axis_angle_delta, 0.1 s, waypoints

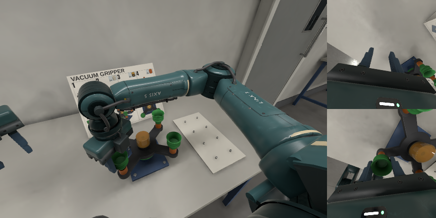R 354 -6 148, -1 0 -100, 63 -77 0, 48. L 440 233 203, 0 0 -100, 50 -87 0, 44. Base. Camera 108 -36 494, 73 -33 -60, -42 -91 0

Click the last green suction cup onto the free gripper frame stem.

right position: 0.0 0.0 -0.8; rotation: 0.42 0.54 -0.72 0.5; gripper: 3.6
left position: 0.0 0.0 0.0; rotation: 0.94 0.28 -0.22 0.3
base: 0.0 0.0 0.0
